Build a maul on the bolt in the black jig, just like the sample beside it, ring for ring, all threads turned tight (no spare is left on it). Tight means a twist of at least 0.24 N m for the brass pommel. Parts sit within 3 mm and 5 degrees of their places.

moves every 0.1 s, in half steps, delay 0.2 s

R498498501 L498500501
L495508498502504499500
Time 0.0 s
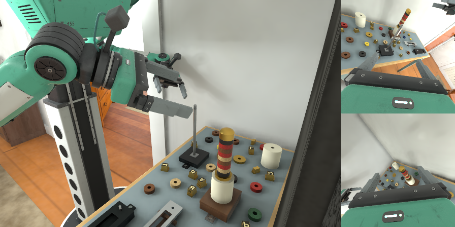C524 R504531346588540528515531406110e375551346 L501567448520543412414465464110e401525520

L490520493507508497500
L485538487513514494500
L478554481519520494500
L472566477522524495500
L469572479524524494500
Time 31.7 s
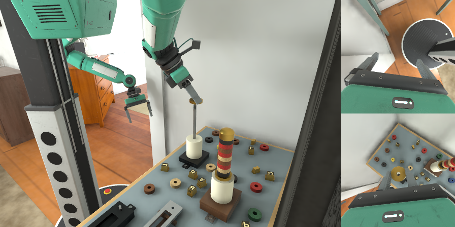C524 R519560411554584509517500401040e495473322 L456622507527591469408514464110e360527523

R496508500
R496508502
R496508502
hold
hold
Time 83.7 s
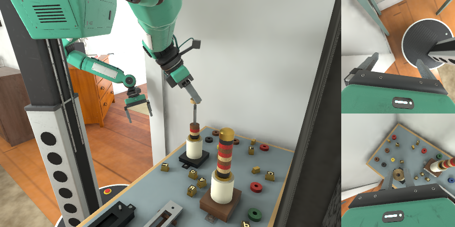C524 R519560411554584509517500401031e491480319 L456622507527591469408514464110e360527523

R498510500
R498510500
hold
hold
hold
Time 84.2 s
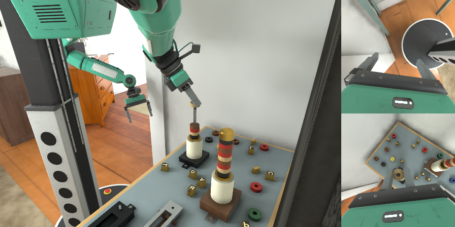C524 R519563411554584509517500401031e491482319 L456622507527591469408514464110e360527523

R494504501501500490500
R492510499502500484500
R492516499501500488500
R496522500
R500534500499500506500
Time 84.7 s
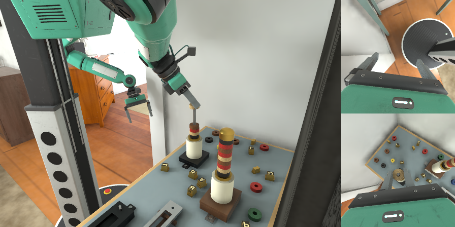C524 R518564411559580510517500401031e489485319 L456622507527591469408514464110e360527523

R502544502499500512500
R502552502499500512500
R500556502
R498542500500500502500
R498522500
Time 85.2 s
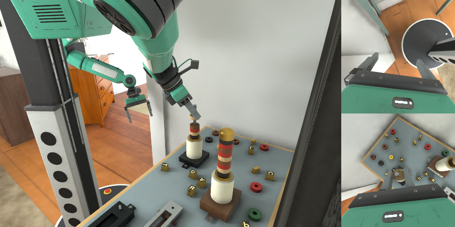C524 R519575411554584509517500401031e490489321 L457622507527591469408514464110e360528523

hold
hold
hold
R498500500500500502514
hold
hold
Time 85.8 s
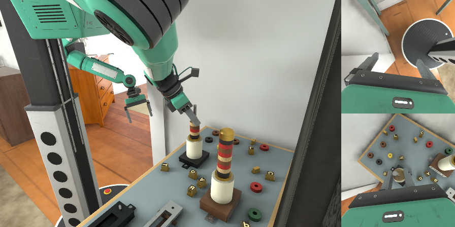C524 R519580411554584509516500401031e489493323 L456622507527591469408514464110e360527523

hold
R496496502
R486490498
R475482493
R467474488500500498500
R467466488
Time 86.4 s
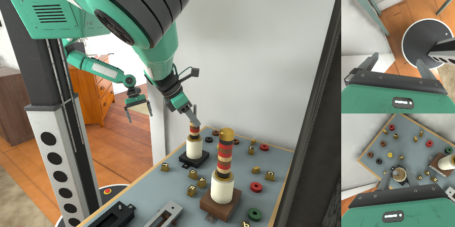C524 R518580411553584509516500401045e489492322 L457622507527591469408514464110e360527523

R492468495500504498500
R528474503500508496500
R565476511501510494500e526480519
R589476516501510494500
R601480519501512494500
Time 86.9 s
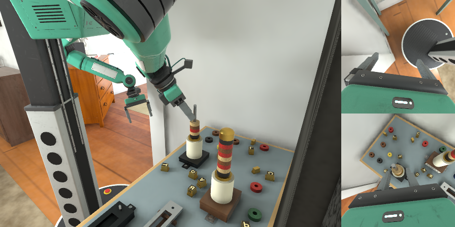C524 R514573409555583508515500401045e488490319 L456622507527591469408514464110e360527523

R602490521500512496500
R600504521500510498500
R598516521500508498500
R594530520500508498500
R590542520500508500500
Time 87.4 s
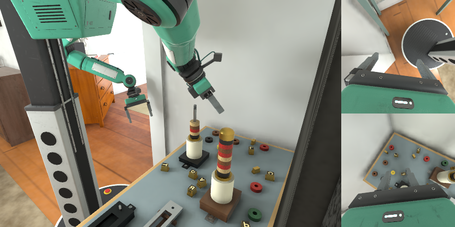C524 R541570414559581502504500400045e496487329 L457622507527591469408514464110e360527523

R588548520500510500500
R586552519500512500500
R584556519500514500500
R581558517500516498500
R575566514498516498500
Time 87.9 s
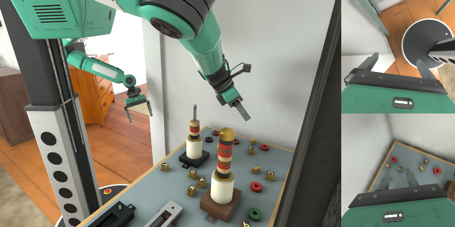C524 R566581420559581497495500400045e503493345 L457622507527591469408514464110e360527523

R567574511498516498500
R551572510500514498500
R538564506500512498500
R522546502500508498500
R510528501500504498500
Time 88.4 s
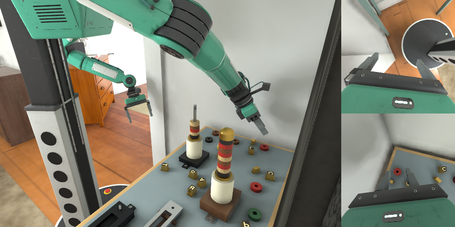C524 R586599424558581488480500402045e505505368 L457622507527591469408514464110e359527523

R502512498
R500504498
hold
R498500500
hold
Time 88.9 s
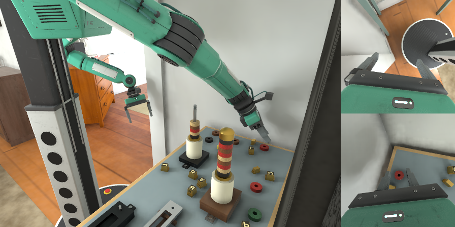C524 R590606424558580486476500403045e503510377 L456622507527591469408514464110e359527523

hold
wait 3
R498498496
hold
hold
hold
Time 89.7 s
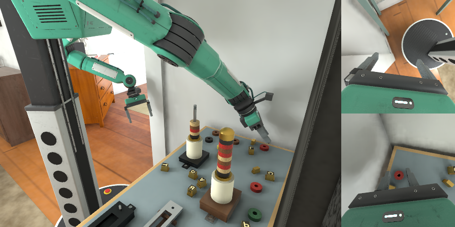C524 R590606424558580486476500403045e503510377 L457622507527591469408514464110e360527523

R498510500
R500524498
R500540498
R502546498
R500538500498500498500
R498518500498500496500
